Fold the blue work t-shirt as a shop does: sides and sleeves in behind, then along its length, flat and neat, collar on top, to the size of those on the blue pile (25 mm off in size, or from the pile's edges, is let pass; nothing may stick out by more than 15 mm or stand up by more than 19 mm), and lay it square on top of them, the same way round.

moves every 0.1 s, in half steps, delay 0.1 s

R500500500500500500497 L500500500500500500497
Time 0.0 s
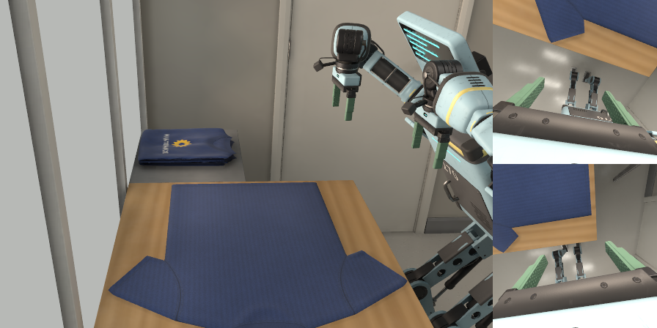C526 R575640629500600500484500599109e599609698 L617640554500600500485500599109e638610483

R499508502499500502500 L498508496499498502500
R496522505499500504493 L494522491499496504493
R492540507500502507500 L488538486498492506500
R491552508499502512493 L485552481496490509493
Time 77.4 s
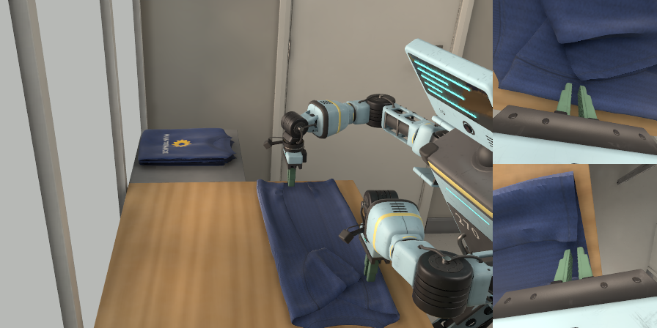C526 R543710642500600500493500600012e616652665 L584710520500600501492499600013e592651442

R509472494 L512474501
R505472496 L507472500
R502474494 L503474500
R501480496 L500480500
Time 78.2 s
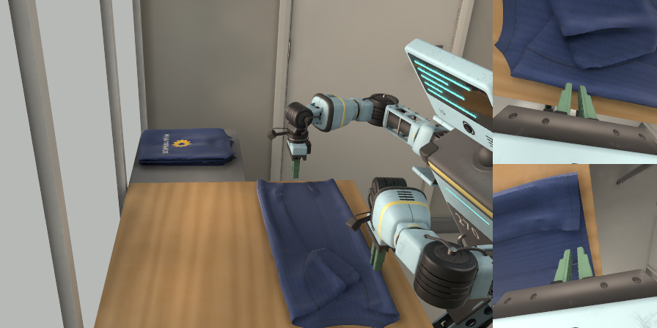C526 R544702640500600499493501600012e617651666 L586702520500600501492499600013e593646442

hold
R496498495500500500505 L496500499500506500503
R493498487500500500512 L491498498500514500509
R490498480 L487496497500520500500
R489496474502500501509 L484496498500524500508
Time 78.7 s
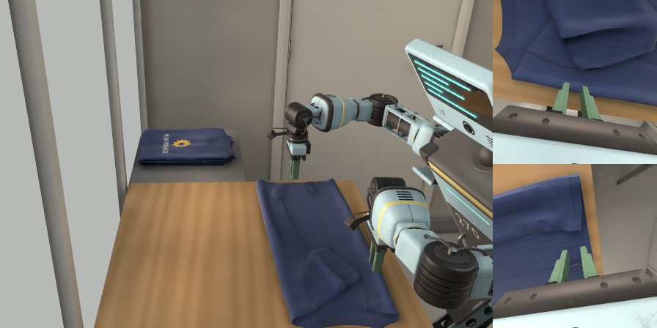C526 R543701638500600499493501600024e615651665 L584701519500600500501500600022e593646442

R487496470 L481496498499528502500
R486496469500498500508 L480496500499532502507
R487498470 L480496500500532500500
R487498470500500500509 L480498497500532500508
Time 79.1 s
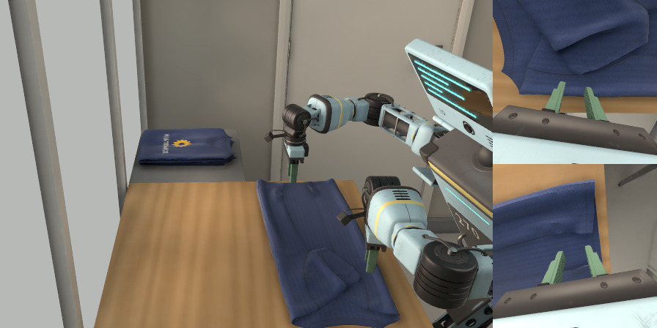C526 R541701632500600500492500600041e611650663 L580701519499600500522500598037e593647443

R487498470 L480500497500532500500
R487500470500500500508e476488489 L478500499500532500507e499494502
R487500470 L478500499500532500500
R486500472500500500509 L477498497500532500506
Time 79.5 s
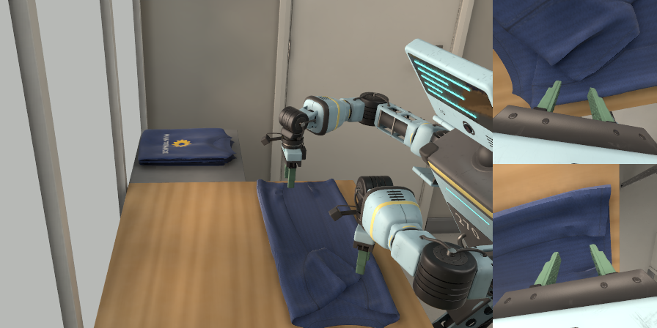C526 R538700625500600500492500600058e606648661 L576701519500600500545500589052e593646443

R486504469 L477502497500532500500
R483504467500500500509 L474504498500532500507
R484506468 L472506497500532500500
R484508468500500500508 L471508498500532500506
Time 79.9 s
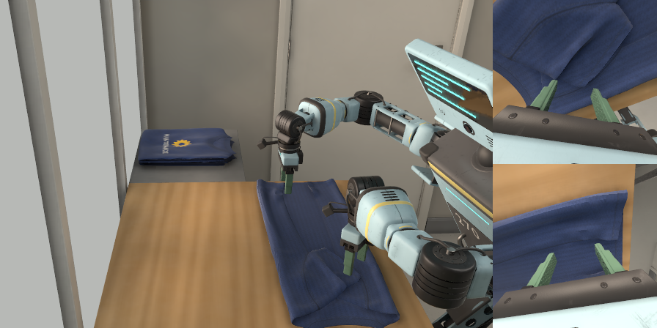C526 R535701618500600500492500600076e600646658 L570701518500600500565500576065e592648444

R486508469 L474510498500530500500
R486510472500500500509 L477510497500530500507
R490510477 L481510498499532502500
R492512484 L486512499499532502500
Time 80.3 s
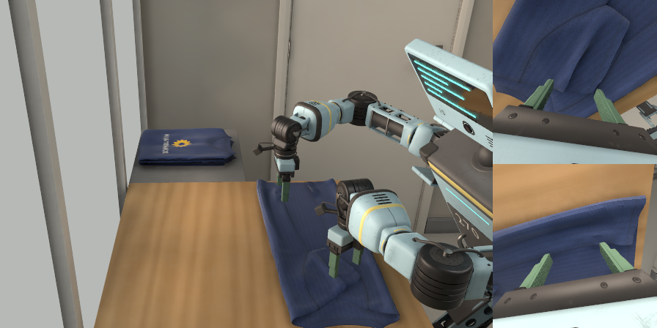C526 R532703611500600500492500600093e595646654 L565703517500600500582500558078e592649445

R494520491 L490518500500522500500
R498528493 L496526499500512500500e500508500
R498530496 L500528500500506500500
R500526497500500500503 L500522500
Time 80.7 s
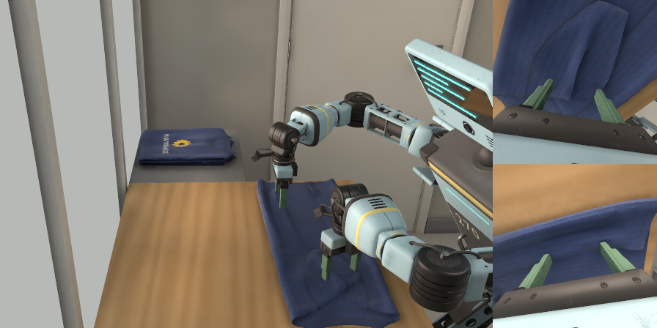C526 R531708609500600500492500600093e593647653 L563708517500600500589500545078e592651445

R500516500 L500514500
R500504500
R500498500499500502497
hold
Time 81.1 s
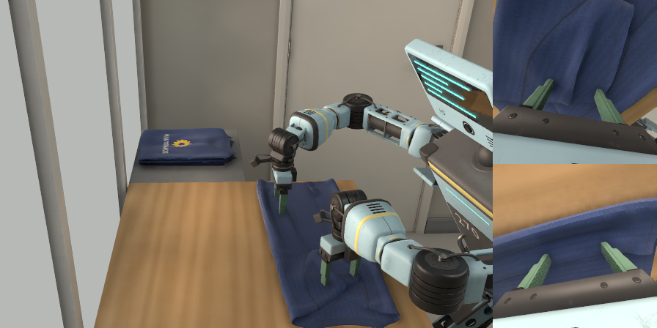C526 R530711609500600500492500600096e593648653 L563710517500600500589500545078e592652445

R500500500500500500500
hold
hold
hold
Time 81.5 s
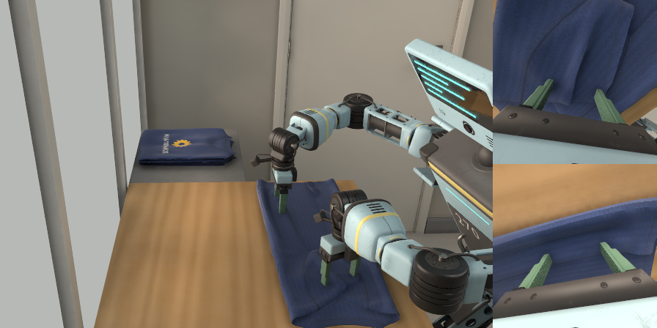C526 R531711609500600500492500600093e593648653 L563710517500600500589500545078e592652445

R500502500500500500503 L500502500
R500504500 L500504500
R500504500 L500504500
R500504500500500500497 L500504500
hold
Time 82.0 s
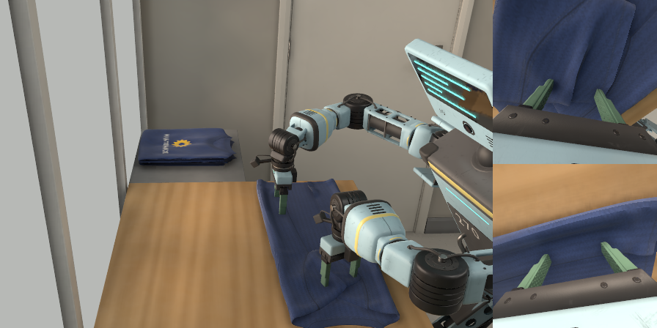C526 R530712609500600500492500600093e593648653 L563711517500600500589500545078e592653445

L500502500
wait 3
R500500500500500500503
hold
hold
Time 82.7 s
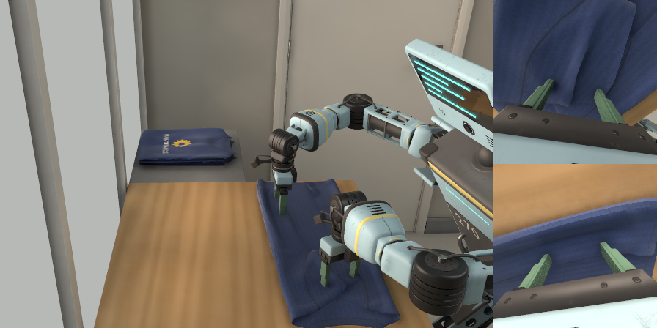C526 R530712609500600500492500600096e593648653 L563711517500600500589500545078e592653445

R500500500500500500497
hold
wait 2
R500502500
L500502500500500500507
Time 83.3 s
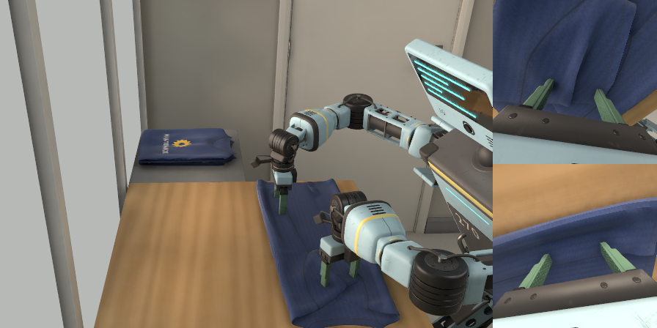C526 R530712609500600500492500600093e593648653 L563711517500600500589500545078e592653445

R503502500500500500503
R504502501 L498502499500500500505
R506500502500500500497
R507500500 L497500500500500500505
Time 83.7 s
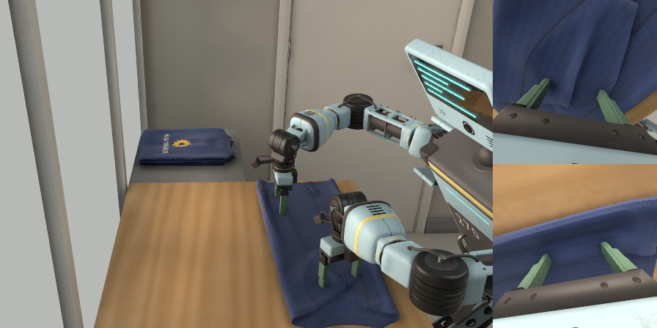C526 R531712609500600500492500600096e594648654 L563711517500600500589500545090e592653445

R506500499
R504500501 L498500499500500500505
R506500502
R507500500 L498500499500500500505
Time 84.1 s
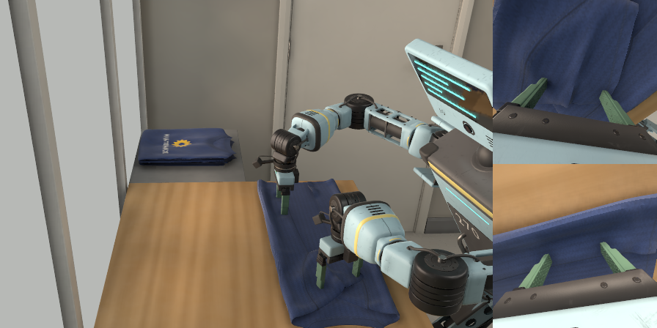C526 R532712609500600500492500600093e595648654 L562711517500600500589500545100e592653445

R506500499500500500503
R504500501 L498500499500500500505
R504500501
R506500499500500500497 L498500499
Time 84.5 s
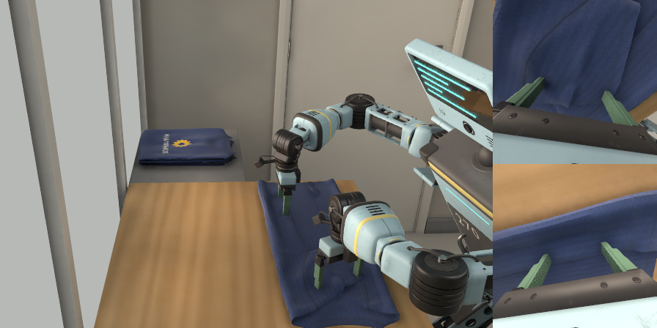C526 R534712609500600500492500600096e596648655 L562711517500600500589500545110e592653445

hold
hold
hold
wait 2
R500488500500500500503 L499488502500496500495
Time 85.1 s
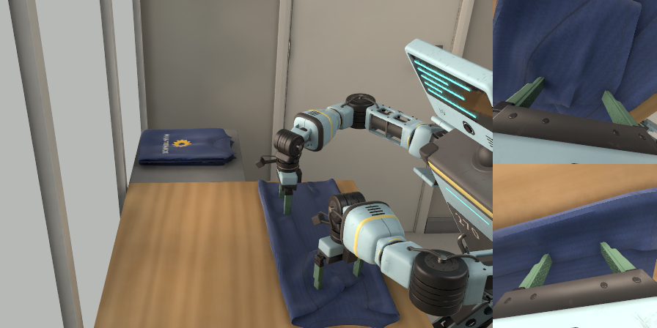C526 R534712609500600500492500600093e596648655 L562711517500600500589500545110e592653445

R498476496 L502476504500490500490
R496468489 L507470508500482500500
R493466482501500498494e487482490 L510470513500476500494e500492503
R491476476 L514476521500470500500e497482518
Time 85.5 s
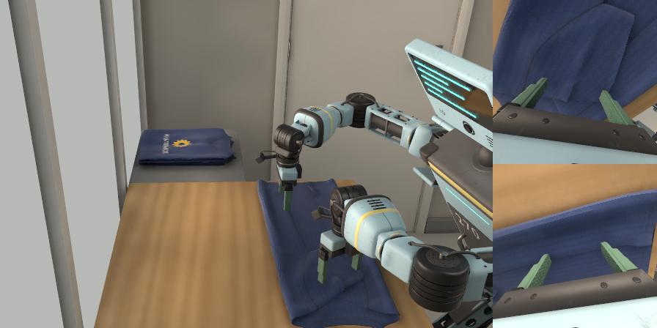C526 R533705606500600500492500600090e594646654 L563705519500600500581500558094e592651446

R491488473500500500493 L519488527500468500495
R489492461 L525492537500466500500
R485492451500500500496 L529492545500466500495
R484492445 L531492552500466500500
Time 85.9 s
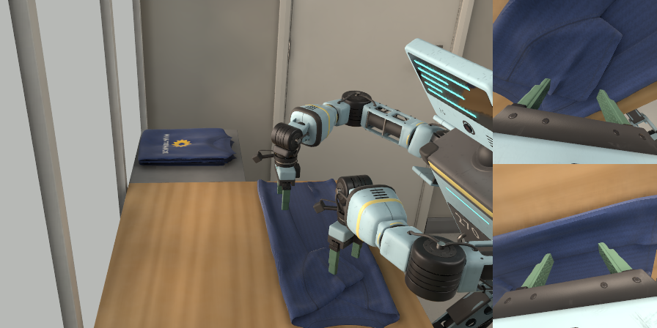C526 R531703599500600500492500600082e589644649 L568703526500600500566500575084e591648452

R484494442500500500496 L533494556500468500496
R483494439 L535494557500468500500
R483494439500500500496 L535494557500468500495
R484494442e468486460 L533494556500468500500e501490548
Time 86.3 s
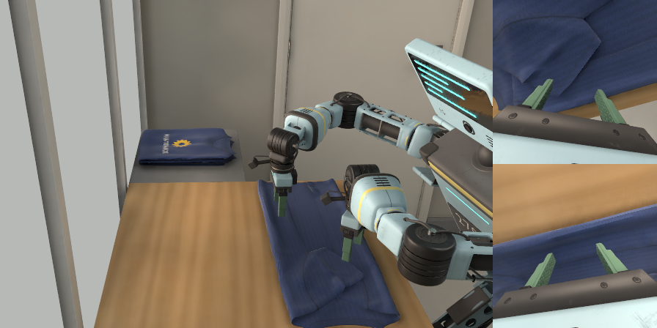C526 R528702585500600501492499600074e580643641 L576702539500600499545501589075e590648463

R486496446 L530494550500468500500e502492547
R492498468 L517496531500480500500e501516528
L506500512e500540510
R500500500 Le500550500
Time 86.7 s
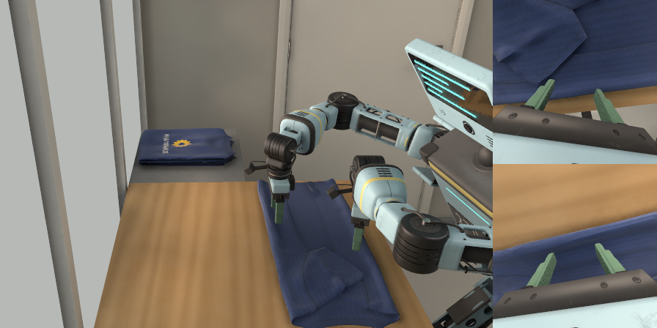C526 R526701578500600501492499600074e576641635 L580701546500600499531501595075e590651470

L500500500e503552502
R500500497500500500496 L502500504502498501495e504550508
R496502482 L509500517500484500500e503512520
R491500466500500500496 L514498528500474500497e501482528
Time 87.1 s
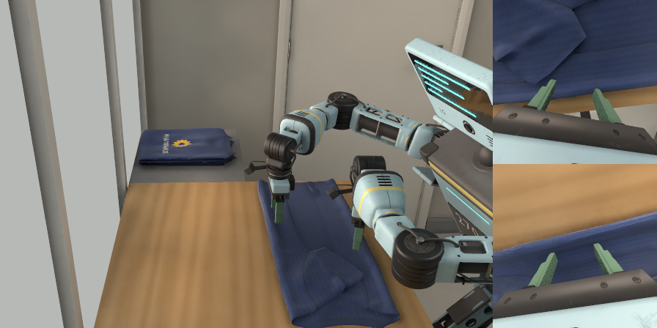C526 R525701576500600501492499600070e576641634 L581701548500600500526500596070e590658472

R488502453 L510498520500482500500e501484518
R490506454 Le500494503
R495504471 L500502500
hold
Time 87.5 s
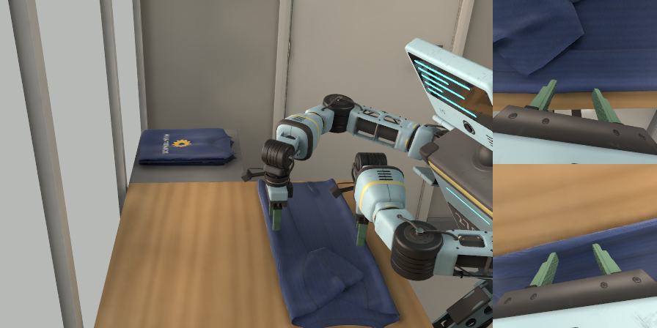C526 R523702567501600501492499600066e571641627 L582701550500600500519500598067e590656474

hold
hold
hold
R498500499500500500494 L500500500500500500493
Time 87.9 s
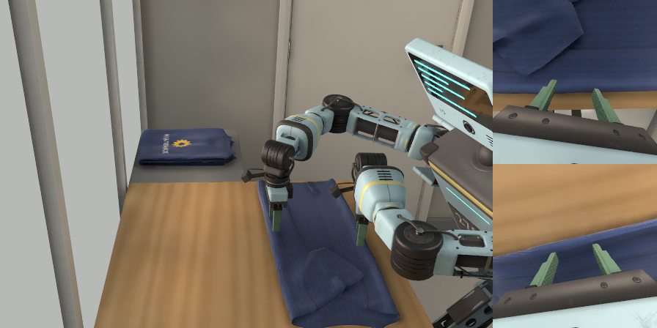C526 R524702568500600501492499600065e571641628 L582701550500600500519500598067e590656474

hold
R500500500
R502502501
R502504501 L498502499
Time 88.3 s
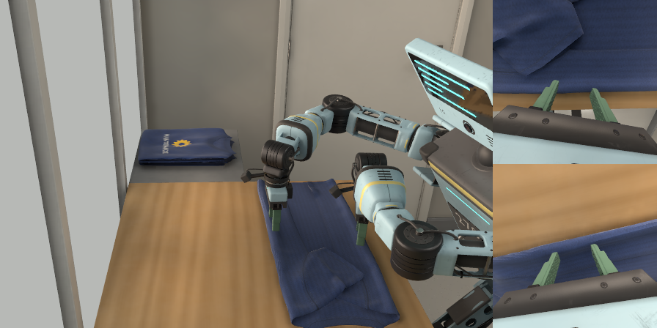C526 R523702568500600501492499600060e571641627 L582701550500600500519500598060e590656474

R500506500 L500504500
R500506500 L500506500
R500506500 L500506500
R500506500 L500506500
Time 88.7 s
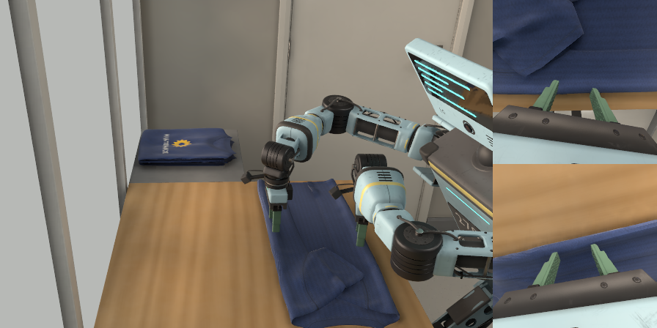C526 R524703568500600501492499600060e571641627 L582702550500600500519500598060e590657474

R500506500 L500504500
R500506500 L500504500
R500506500 L500506500
R500506500 L500506500
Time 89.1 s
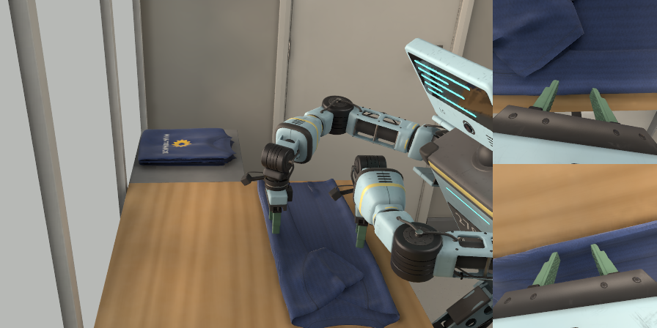C526 R524704568500600501492499600060e571642627 L582703550500600500519500598060e591657474

R500504500
R500502500
hold
hold
R499500494 L505502496500494500500
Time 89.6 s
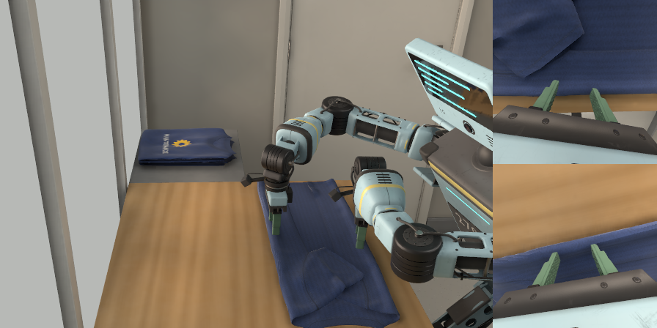C526 R524705568500600501492499600060e571642627 L582703550500600500519500598060e591658474

R497502490 L512504494500488500500
R495502484499500502500 L517508491500484500500
R495504481 L521510489502480501500
R497506480 L520512490500476503500
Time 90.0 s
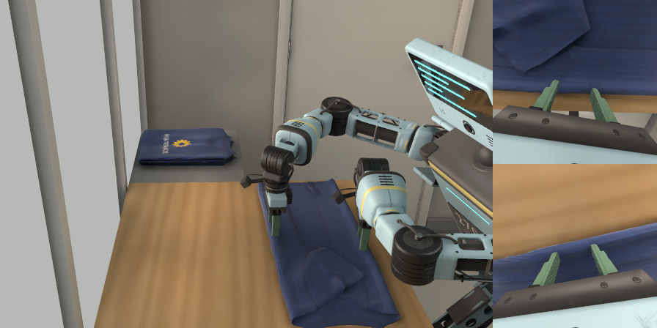C526 R523705565500600500492500600060e570642625 L585705549500600500509500600060e590659472

R498508483 L514514491500474500500
R497514488 L510518490500482500500
R499520489 L506524492500490500500
R499520492 L502524497
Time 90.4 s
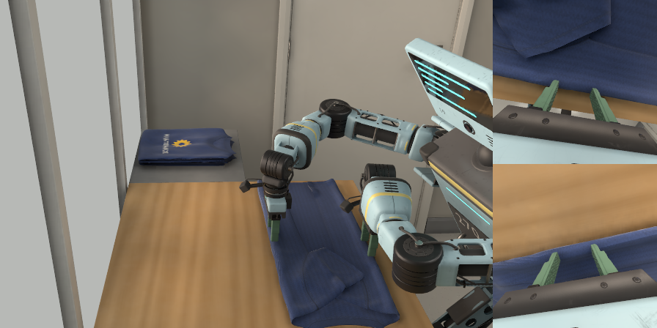C526 R522708562500600500492500600060e568644622 L588708547499600500493500600060e591662469

R500518497 L501520498
R501510498
L500504500
R500502500
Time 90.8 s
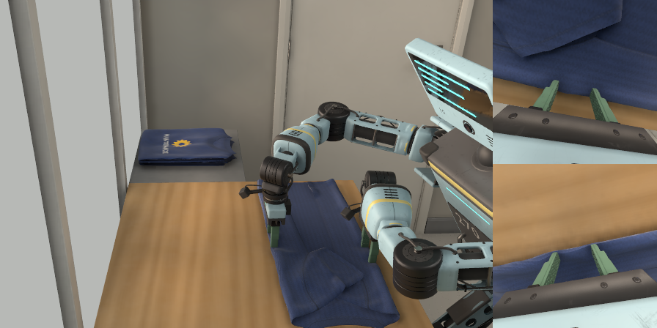C526 R522711561500600500492500600060e568645622 L588712546499600500492500600060e591664469

R500502500498500499500
hold
hold
hold
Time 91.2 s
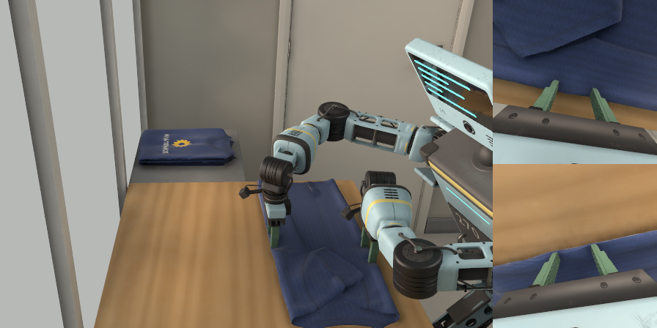C526 R522711560500600499492501600060e568645622 L588712546499600500492500600060e591664469

R499504502
L500504500
R500504500
L500506500
R500504500
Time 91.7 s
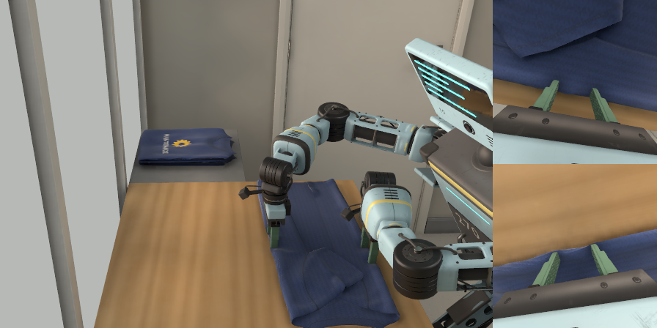C526 R522711561500600499492501600060e568645622 L588712546499600500492500600060e591664469

L500504500
R500504500 L500504500
hold
R500504500 L500504500
hold
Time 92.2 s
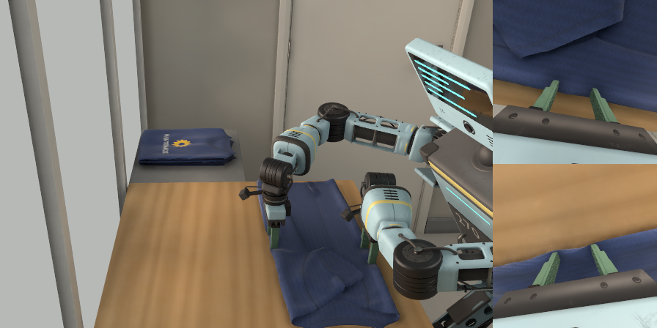C526 R522712561500600499492501600060e568646622 L588713546499600500492500600060e591665469

hold
L500504500
hold
R500500500 L500502500
R500488500 L500490500
R500472497502500501496 L500474497500498500497
R503456490502496501500 L499458494498496499500
R509450479500494500495 L497450490500494497494e495462494
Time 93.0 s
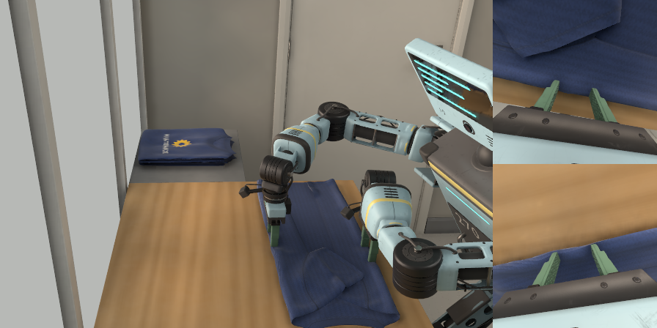C526 R523706560500600500491500600056e568643622 L588707546500600500491500600057e591662469

R514460458500492500496 L492458481500492500495e495464481
R519476439500492500500 L489472471500492500500e497478475
R522482429500492500497 L489480469500492500497e499492469
R523484427500492500494 L490484467500492500494e499492472
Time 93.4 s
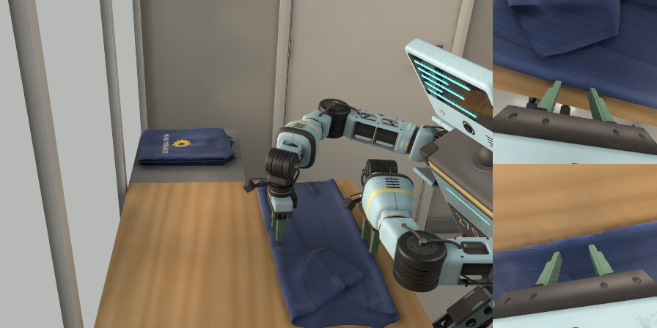C526 R527700548500600500485500599049e566640615 L586700540500600500485500599052e590657464

R525488428500494500500 L490488467500494500500
R525490428500494500497 L489488469500494500491
R523490427500494500500 L489488469500494500500e502482468
R525490428500494500500 L489488469500494500500e502468468
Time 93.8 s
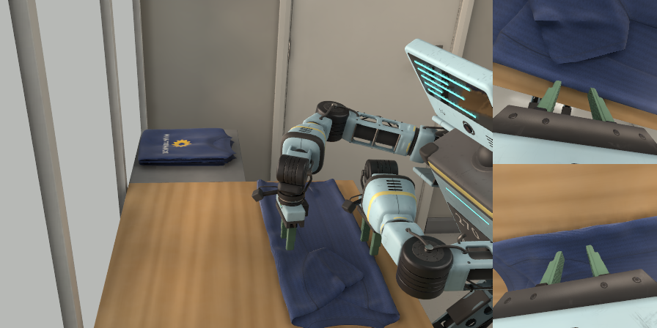C526 R532697534499600500480500598043e562638603 L584698534500600500480500598045e590654457

R524490433 L490490470500496500500e503474467
R521492440500496500497 L491492473500496500497
R515492451 L491492478500496500500
R511496463498498499500 L495494484
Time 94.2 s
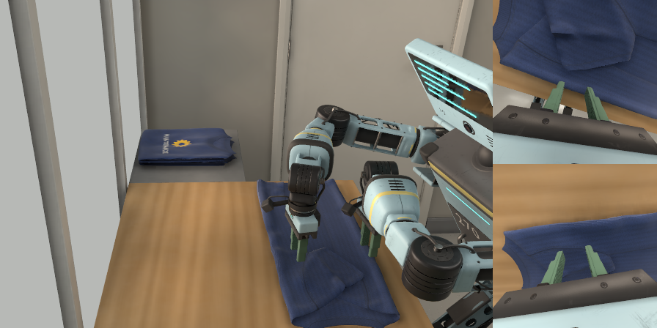C526 R537695518499600501477499597040e561637592 L582695527500600500477500597040e591651451

R506498479 L498498493
R502500494500498500500
hold
L500500500
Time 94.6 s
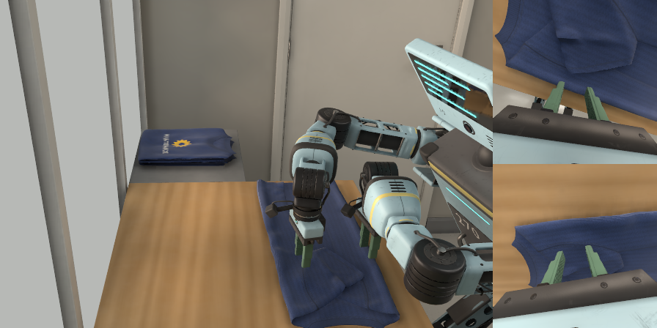C526 R538695516500600500476500597040e561637589 L581695526500600500476500597040e591650450

hold
B500498500
B500495499
B500492498
R500500503 B499489497
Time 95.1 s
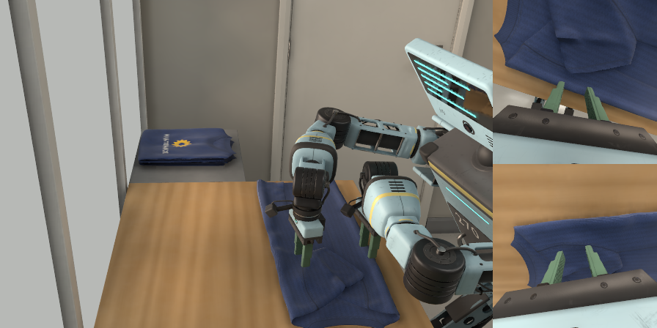C526 R538695518500600500476500597040e561637592 L581695528500600500477500597040e590650452

B499486497
B499482496
B499479496
B499477495
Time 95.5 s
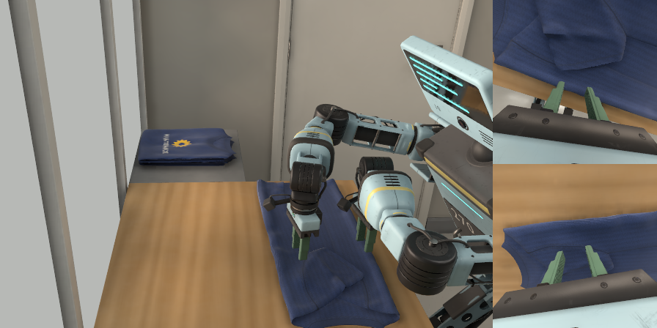C526 R537695526500600500477500597040e560637601 L580695535500600500478500597040e588650461

B499475494
B499472494
B498470494
B498468493
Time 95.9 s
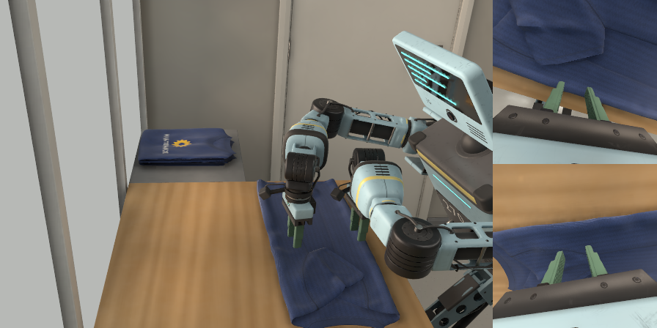C526 R534695540500600500479500598040e559637615 L578695549500600500479500598040e584650474

B498466492
B498464492
B498464492
B499463492
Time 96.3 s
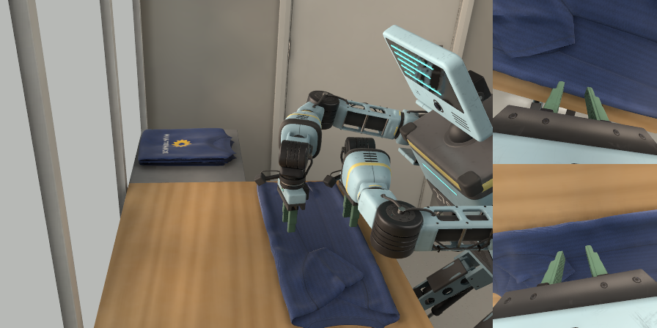C526 R532695558500600500481500598040e559637633 L575695566500600500482500598040e580650492

B499462492
B498462492
B498461492
B498462491
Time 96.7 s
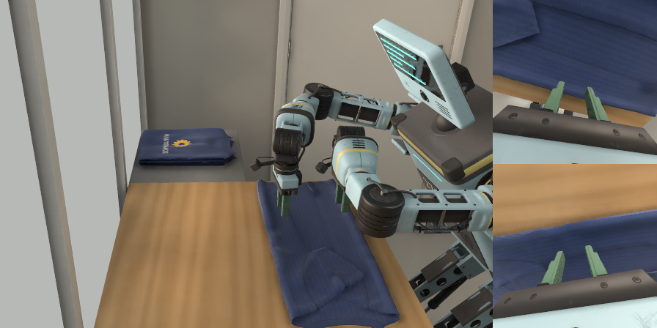C526 R529695578500600500484500599040e558637653 L573695585500600500484500599040e576650511

B498463491
B498463492
B498464493
B498465493
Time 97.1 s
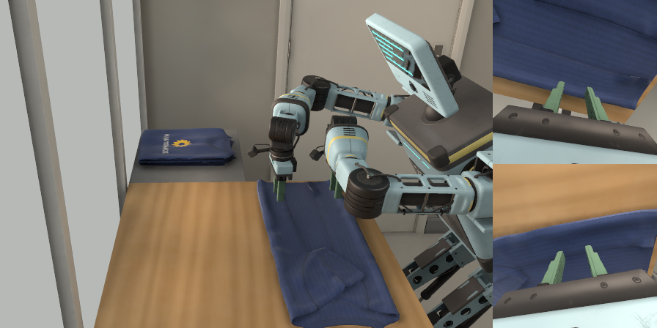C526 R528695598500600500486500599040e558637672 L572695604500600500487500599040e573650530

B498466492
B498469493
B499471494
B499474494
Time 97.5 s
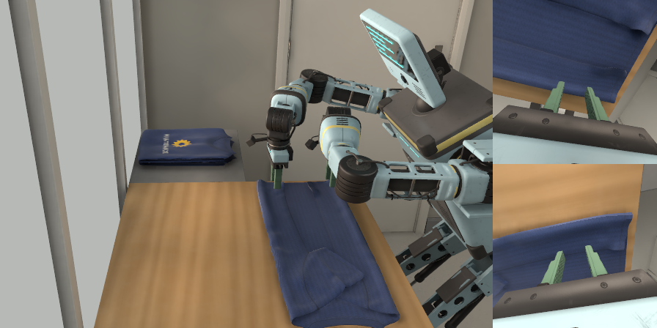C526 R527695616500600500488500599040e559637688 L571695621500600500489500599040e570650546

B499476494
B499478495
B499481496
B499484497
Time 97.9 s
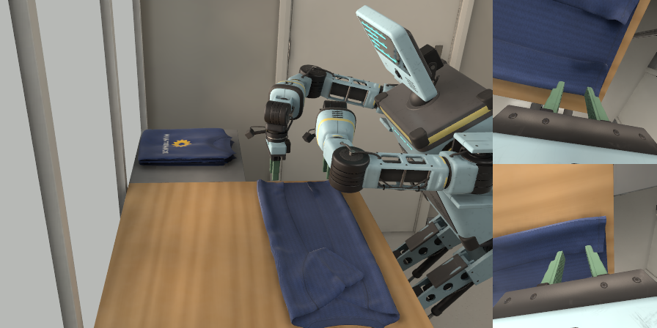C526 R526695629500600500490500599040e559637700 L570695633500600500491500600040e569650557

B499487498
B500491498
B500494498
hold
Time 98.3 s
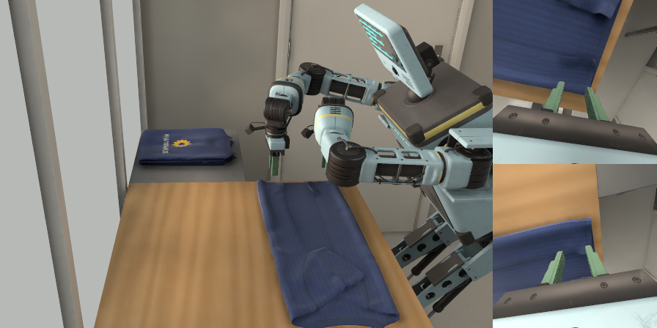C526 R526695635500600500491500600040e560637705 L570695639500600500491500600040e568650562

hold
hold
hold
hold
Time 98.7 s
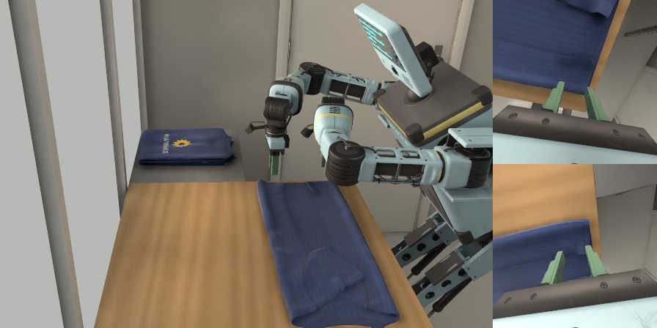C526 R526695635500600500491500600040e560637705 L570695639500600500491500600040e568650562

R502508501 L502508501
R503516502 L502516501
R504526505 L502526504
R504530505500502500500 L504532505
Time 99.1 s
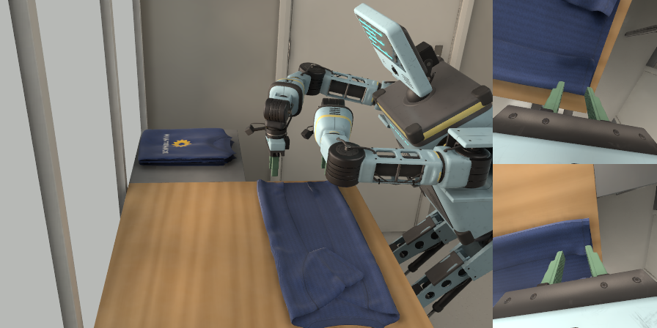C526 R526697636500600500491500600040e559639706 L570697639500600500491500600040e568652563

R506536505 L504536505500502500500
R508538506 L504538505
R507538508 L504538505
R505534506500502500500 L504534505
